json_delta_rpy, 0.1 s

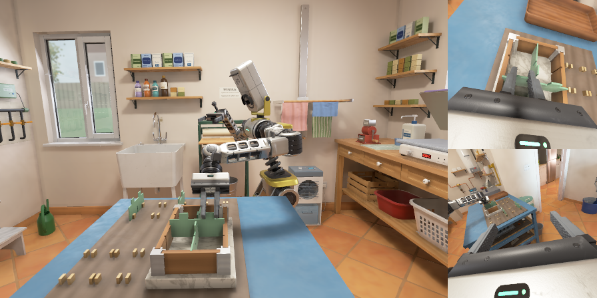R 328 -182 323, 57 81 -17, 82 -57 0, 110. L 381 726 118, 10 78 -61, 99 -13 0, 23. Base. Camera 415 1352 403, -12 -98 -17, -99 12 -2

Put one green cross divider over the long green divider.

{"left": {"position": {"x": 0.0, "y": 0.0, "z": -1.7}, "grip": 0.00}}
